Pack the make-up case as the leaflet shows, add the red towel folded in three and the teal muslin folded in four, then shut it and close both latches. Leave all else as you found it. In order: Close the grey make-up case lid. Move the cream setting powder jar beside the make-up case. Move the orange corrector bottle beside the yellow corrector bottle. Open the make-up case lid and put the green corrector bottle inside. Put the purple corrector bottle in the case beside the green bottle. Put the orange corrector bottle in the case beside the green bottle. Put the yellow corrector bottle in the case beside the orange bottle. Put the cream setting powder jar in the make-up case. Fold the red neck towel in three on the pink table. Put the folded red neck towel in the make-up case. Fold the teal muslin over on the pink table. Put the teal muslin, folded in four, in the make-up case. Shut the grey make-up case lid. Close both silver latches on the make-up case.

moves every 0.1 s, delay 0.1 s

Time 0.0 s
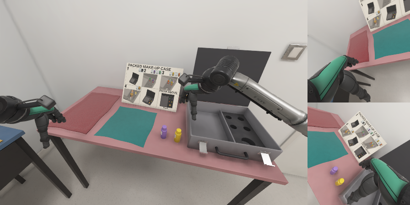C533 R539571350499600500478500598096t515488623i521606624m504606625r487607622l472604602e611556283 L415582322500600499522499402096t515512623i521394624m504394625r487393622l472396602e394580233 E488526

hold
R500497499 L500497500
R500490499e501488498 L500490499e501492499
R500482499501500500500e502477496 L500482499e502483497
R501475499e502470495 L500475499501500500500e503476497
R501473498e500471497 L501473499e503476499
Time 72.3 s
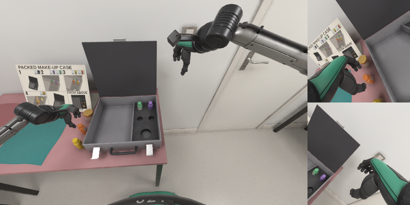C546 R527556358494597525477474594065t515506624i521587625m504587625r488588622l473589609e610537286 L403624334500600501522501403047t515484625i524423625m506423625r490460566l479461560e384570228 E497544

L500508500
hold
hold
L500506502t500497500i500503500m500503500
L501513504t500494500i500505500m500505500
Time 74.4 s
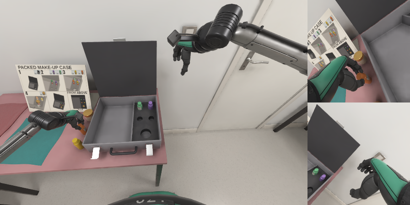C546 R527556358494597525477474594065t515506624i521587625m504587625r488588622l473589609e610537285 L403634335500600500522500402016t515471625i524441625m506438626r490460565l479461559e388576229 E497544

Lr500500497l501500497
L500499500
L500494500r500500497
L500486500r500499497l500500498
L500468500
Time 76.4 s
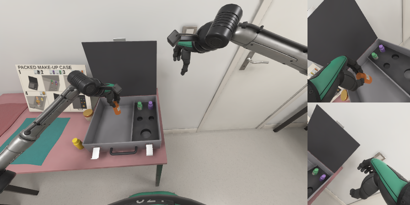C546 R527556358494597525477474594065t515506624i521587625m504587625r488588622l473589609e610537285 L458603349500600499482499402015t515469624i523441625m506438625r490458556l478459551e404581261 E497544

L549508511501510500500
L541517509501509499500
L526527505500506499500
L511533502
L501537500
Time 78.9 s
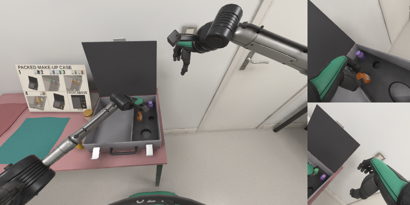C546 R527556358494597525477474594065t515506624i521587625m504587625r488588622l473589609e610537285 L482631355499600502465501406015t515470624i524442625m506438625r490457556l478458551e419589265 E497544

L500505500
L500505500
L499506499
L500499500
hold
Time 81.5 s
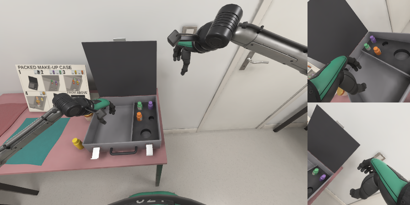C546 R527556358494597525477474594065t515506624i521587625m504587625r488588622l473589609e610537285 L444615334499600502470502405046t515484625i524423625m506423625r490460566l478461560e391577242 E497544

L451500474e468441468
L461499479499499500500e476442477
L471500485499499500500e484444490
L476501488e488427505
L477501488499499500500e496415516
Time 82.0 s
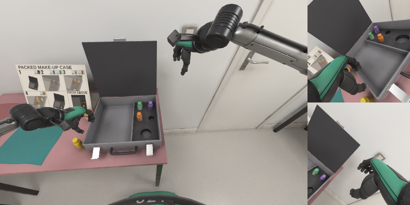C546 R527556358494597525477474594065t515506624i521587625m504587625r488588622l473589609e610537286 L423615323500600501472501404046t515484625i524423625m506423625r490460566l478461560e376548228 E497544

L470505485e504424514
L465512481499499500500
L469521485
L483530491500499500500
L494525496
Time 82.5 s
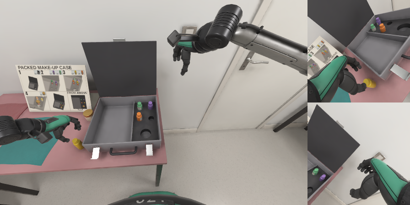C546 R527556358494597525477474594065t515506624i521587625m504587625r488588622l473589609e610537286 L408622315500600501474500404046t515484625i524423625m506423625r490460566l478461560e376519232 E497544

hold
L500501501
hold
hold
hold
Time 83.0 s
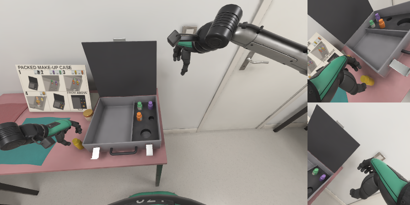C546 R527556358494597525477474594065t515506624i521587625m504587625r488588622l473589609e610537285 L407627315500600500474500403046t515484625i524423625m506423625r490460566l478461560e375525231 E497544

Le499505495
Le499510493
L500499500
Le500507496
hold
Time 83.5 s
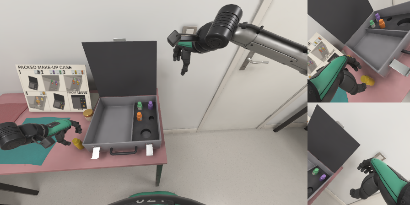C546 R527556358494597525477474594065t515506624i521587625m504587625r488588622l473589609e610537286 L407627315500600500474500403046t515484625i524423625m506423625r490460566l478461560e375528229 E497544

L500501500t500495500i500504500m500504500e500508497
L499508499t500494500i500505500m500505500
L499514499i500505500m500505500
L499518498t500495500i500505500m500505500
L499515499t500495500i500505500m500505500
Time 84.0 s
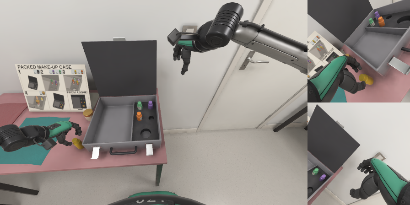C546 R527556358494597525477474594065t515506624i521587625m504587625r488588622l473589609e610537286 L407631314500600500474500403036t515479625i524428625m506428625r490460566l478461560e375532228 E497544

L499508500t500495500i500505500m500505500
L500502500t500495500i500505500m500505500
Lt500494500i500505500m500505500
Lt500494500i500505500m500505500
Lt500495500i500505500m500506500
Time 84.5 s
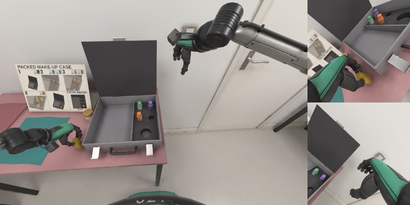C546 R527556358494597525477474594065t515506624i521587625m504587625r488588622l473589609e610537286 L407634314500600500474500403021t515471625i524436625m506436626r490460566l478461560e375535228 E497544

Lt499500499i500505500m500501499
Li500505500m500500499
Li500506500
Lt501493499i499501499m500503499
Lt502486497i499503498m500506498r500499498l501500498
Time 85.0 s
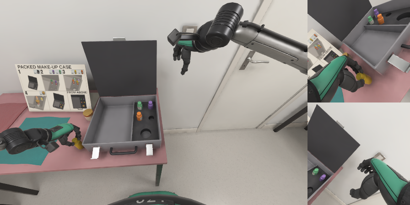C546 R527556358494597525477474594065t515506624i521587625m504587625r488588622l473589609e610537285 L407634314500600500474500403018t514473624i524442626m506436625r490460566l478461560e375535228 E497544

Lr500500497
Lt501487497i499505498m500507498l501500497
Li499506498r500500497
Lt501487496r500500497l501500497
hold
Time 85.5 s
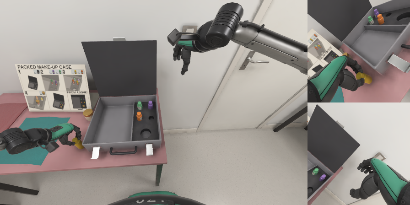C546 R527556358494597525477474594065t515506624i521587625m504587625r488588622l473589609e610537285 L407634314500600500474500403015t515469625i524441625m507437626r490460562l479461557e375535228 E497544

L500499500t501486496m499508497r500500497l500500498
L500493499i498506498l500500498
L500483499r500499497l500500498
L501465500t501486496l500499498
L501450500499500500500t501485496i499507498r500499498l500499498
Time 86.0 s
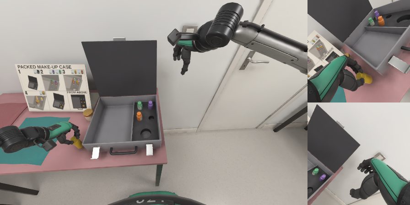C546 R527556358494597525477474594065t515506624i521587625m504587625r488588622l473589609e610537285 L407629314500600500474500403015t515469624i523441625m506437626r490460558l479461553e375532228 E497544

L501444500t501483495i499508498m500509496
L507448502m500510496r500499499l500499499
L522462508
L537477515i498508497r499499499l500499499
L546490520500501500500r499499499
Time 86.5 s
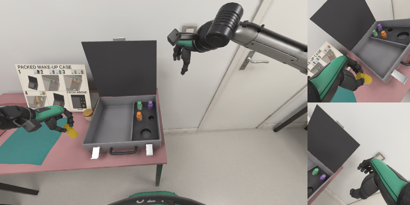C546 R527556358494597525477474594065t515506624i521587625m504587625r488588622l473589609e610537286 L413604317500600500474500403015t515469624i524441625m507437625r490458557l478459551e377514225 E497544

L548497522
L549500523e505595524
L549499523e519592531
L552499523
L552501522
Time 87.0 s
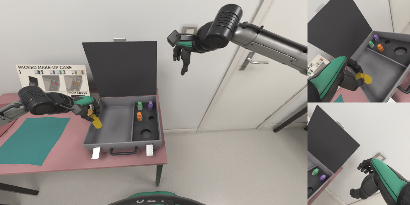C546 R527556358494597525477474594065t515506624i521587625m504587625r488588622l473589609e611537286 L439604329500600499473499404015t515469624i523441625m506438625r490458556l478458551e378554236 E497544

L552499522
L552499522
L552500522
L551500522501501499500
L551499522
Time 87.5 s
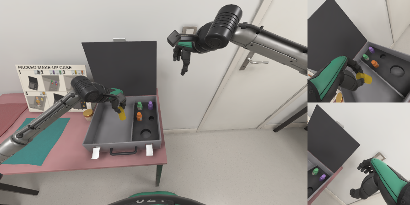C546 R527556358494597525477474594065t515506624i521587625m504587625r488588622l473589609e610537285 L466604341499600499473499404015t515469624i523441625m506438625r490458556l478458551e398577259 E497544

L551499522
L551500522
L549503521
L543510518
L533520514
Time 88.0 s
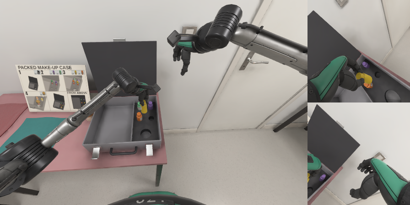C546 R527556358494597525477474594065t515506624i521587625m504587625r488588622l473589609e610537285 L492605353500600500472499404015t515469624i523441625m506438625r490458556l478458551e420581276 E497544

L518530508
L506535503
L500537500500500499500
L499532500e498506494
L499519500e498503497
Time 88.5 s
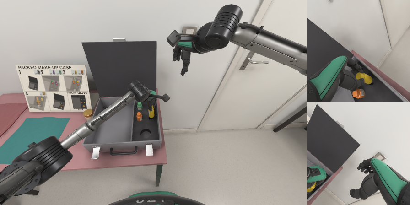C546 R527556358494597525477474594065t515506624i521587625m504587625r488588622l473589609e610537285 L499621356500600499472499404015t515469624i523441625m506438625r490458556l478458551e429584277 E497544

L499506500
hold
hold
Li499507497m499510495r500499500
L499502500501500501500
L499505500502500502500
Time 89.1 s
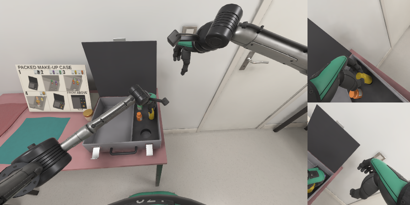C546 R527556358494597525477474594065t515506624i521587625m504587625r488588622l473589609e610537286 L499624356500600500472500404015t515469624i523441625m506438625r490458556l478458551e428585276 E497544

L500506499
L500505499501500501500
L500505499
L500506500
L500505500
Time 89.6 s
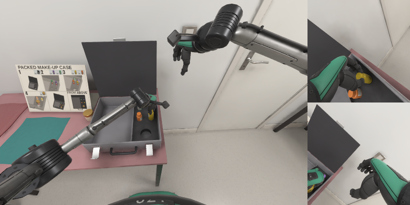C546 R527556358494597525477474594065t515506624i521587625m504587625r488588622l473589609e610537286 L499627356498600502472501404014t515469624i524442625m506438625r490457556l478458551e429586275 E497544

L500505500
L500505500
L500505500
L499505500
L499506500
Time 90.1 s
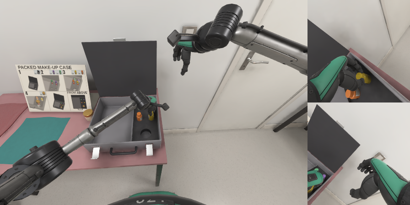C546 R527556358494597525477474594065t515506624i521587625m504587625r488588622l473589609e610537285 L499630356498600502472501404014t515469624i524442625m506438625r490457556l478458551e429586274 E497544

L500506500
L500505500
L500505500
L500505500
L500500500t500483495i499506498
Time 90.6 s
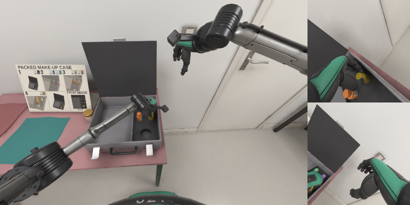C546 R527556358494597525477474594065t515506624i521587625m504587625r488588622l473589609e610537286 L499632356498600502472501404014t516469625i524442625m506438625r490457556l478458551e429587274 E497544

L499499500
hold
hold
hold
hold
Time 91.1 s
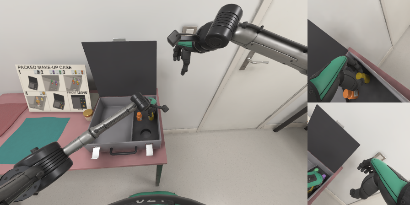C546 R527556358494597525477474594065t515506624i521587625m504587625r488588622l473589609e610537285 L499632356498600502472501404014t515469625i524442625m506438625r490457556l478458551e429587274 E497544

Lt499485495i499505498m500509496
L500499500t500493498i500502499m500504498
Lt500501500i500499500m500499500
hold
L500497500t500502500i500498500m500499500
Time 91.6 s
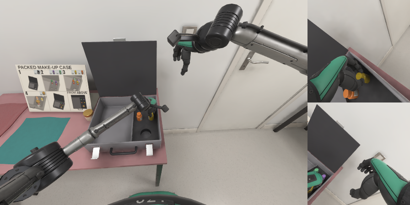C546 R527556358494597525477474594065t515506624i521587625m504587625r488588622l473589609e610537285 L499632356498600502472501404016t515470625i524441625m506437625r490457556l478458551e429587274 E497544

L500492500t500502500i500498500m500498500
L498474500t500503500i500496500m500496500
L493457500t500508500i500489501m500491500r500502503l501501504
L476459502500497500500t500512499i500484500m500486500r500503504l500501503
L459474502499494500500t500516499i500481500m500483500r500501505l501502506
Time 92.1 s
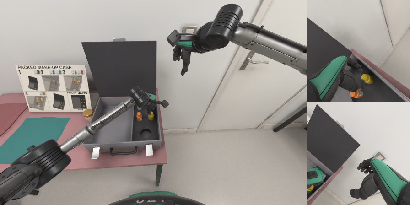C546 R527556358494597525477474594065t515506624i521587625m504587625r488588622l473589609e610537285 L497622356498600502472502404026t515475625i524435625m506432625r490457556l478459551e427585275 E497544

L447488503499493499500t500517500i500481500m500482500r500501503l500501503
L443496504500493499500t500514500i500485500m500487500l500500503
L442500504500493500500r500500502l500500502e467492484
L443500504499493500500r500500502e469490485
L443500504499492500500r500500502l501500502e472490484
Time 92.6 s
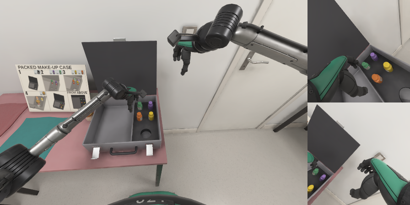C546 R527556358494597525477474594065t515506624i521587625m504587625r488588622l473589609e610537285 L471615357499600502484502401072t515496624i524410625m506409625r490460562l478460557e412582269 E497544

L443500504500492500500r500500502
L443500504500492500500r500500502l501500501
L443500503500493500500r500500502
L443500504500493500500
L443500504499492500500
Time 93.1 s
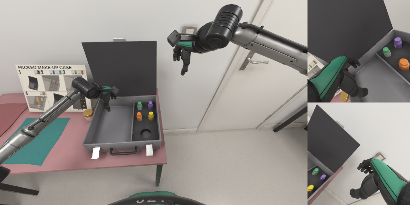C546 R527556358494597525477474594065t515506624i521587625m504587625r488588622l473589609e610537285 L441615359499600501498501400074t515498624i524409625m506409625r490460565l479460559e399577260 E497544

L443500504499492499500
L443500504500493500500
L445504504500493500500
L451509503500493500500
L466521502500495500500
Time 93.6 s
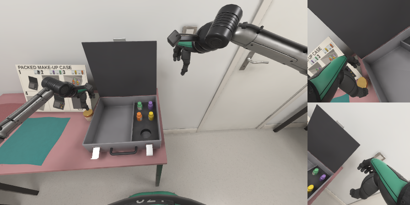C546 R527556358494597525477474594065t515506624i521587625m504587625r488588622l473589609e610537285 L411616361500600500511500401074t515498624i524409625m506409625r490460566l479461559e391571254 E497544

L482532502e502504498
L494538501
L499535500
L501522499
hold
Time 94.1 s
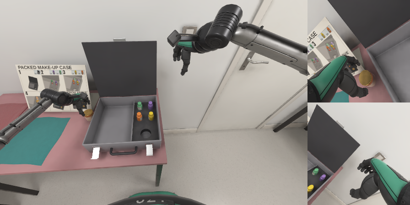C546 R527556358494597525477474594065t515506624i521587625m504587625r488588622l473589609e610537285 L401632361500600500516500401074t515498624i524409625m506409625r490460566l479461559e393574254 E497544

hold
L500499500500499500500
L500500500
hold
hold
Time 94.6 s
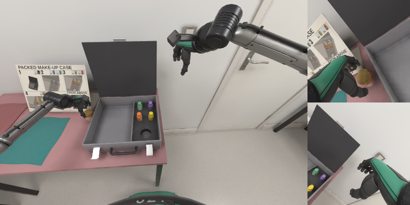C546 R527556358494597525477474594065t515506624i521587625m504587625r488588622l473589609e610537285 L401634361500600500516500401074t515498624i524409625m506409625r490460566l479461559e393575254 E497544

hold
L500506501t500494500i499506500m500505500
L500514502
L501517502t500494500i500506500m500505500
L501516502t500494500i500505500m500505500
L500510501t500495500i500505500m500505500
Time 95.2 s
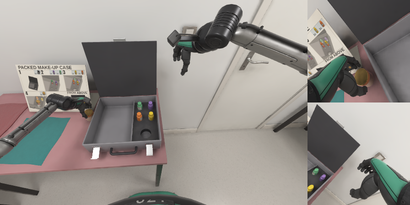C546 R527556358494597525477474594065t515506624i521587625m504587625r488588622l473589609e610537285 L401638362500600500516500401063t515492624i523414625m506413625r490460566l479461559e395576255 E497544

Lt500495500i500505500m500505500
Lt500496500i500505500m501505500
Lt500496500i500505500m501505500
Lt500501500i500505500m500505500
Lt500494500i500502500m500502500
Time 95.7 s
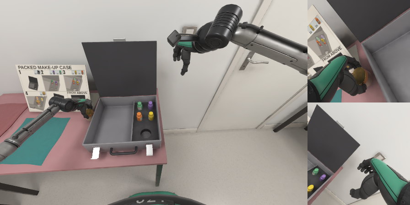C546 R527556358494597525477474594065t515506624i521587625m504587625r488588622l473589609e610537286 L401641362500600500516500401052t515487624i524421625m507420625r490460566l479461559e396577255 E497544

Lt501486499i499504500m500504499r500500497l500500498
Lt501479497i499506499m500506498
Lt501482497r500500497l501500497
Lt501482497i499510499m500510498r500500497
Ll501499498
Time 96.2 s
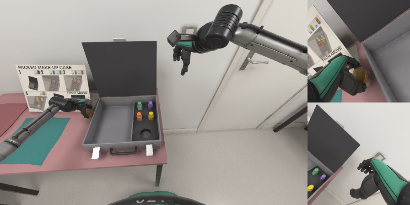C546 R527556358494597525477474594065t515506624i521587625m504587625r488588622l473589609e610537285 L401641362500600500516500401049t515485624i524421625m506420625r490460562l479460556e396577255 E497544

Lr500500497l500500498
Ll500500498
Lr500499497l500500498
hold
L500499500r500499498l500499498
L500494500
L500486500r500499498l500499498
L500468500
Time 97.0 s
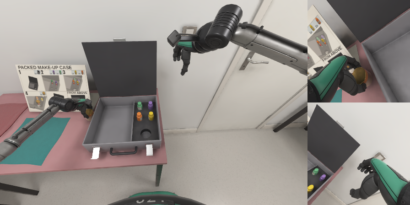C546 R527556358494597525477474594065t515506624i521587625m504587625r488588622l473589609e610537285 L401640362500600500516500401049t515485624i524422626m506421625r490459558l478459552e396577255 E497544

L500453499
L500445499r499499499
L503446499500501500500
L515455495500504500500
L529467489500506500500
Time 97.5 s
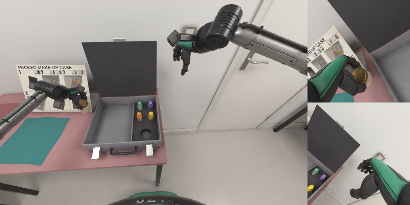C546 R527556358494597525477474594065t515506624i521587625m504587625r488588622l473589609e610537286 L402618362500600500516500401049t515485624i524422626m506421625r490458556l478459551e390570254 E497544

L540483485500508500500
L548494482499510500500e498500497
L551500481499511500500
L551500481500511500500
L551500481500511500500
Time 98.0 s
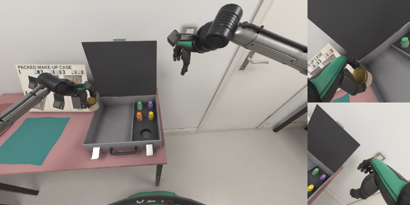C546 R527556358494597525477474594065t515506624i521587625m504587625r488588622l473589609e610537286 L422609355500600500501500400049t515485624i524422626m506421625r490458556l478459551e389569252 E497544

L551500481499511499500
L551500482499511499500
L550500482500511500500
L551500481500511500500
L551499481500510500500
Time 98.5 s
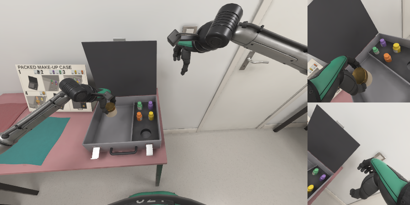C546 R527556358494597525477474594065t515506624i521587625m504587625r488588622l473589609e610537285 L449609345500600500481500402049t515485624i524422626m506421625r490458556l478459551e393574254 E497544

L551499481500510500500
L551500481500511499500
L550500482500511499500
L549501482500511500500
L543509484500509500500
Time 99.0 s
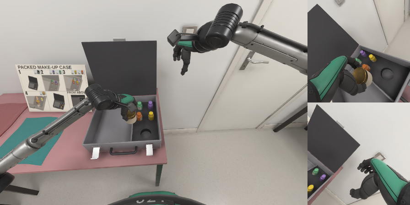C546 R527556358494597525477474594065t515506624i521587625m504587625r488588622l473589609e610537285 L477609336500600500462500407049t515485624i524422626m506421625r490458556l478459551e403581261 E497544

L534519487500507499500
L520528493499504499500e509508498
L508533497
L501535500
L500533500
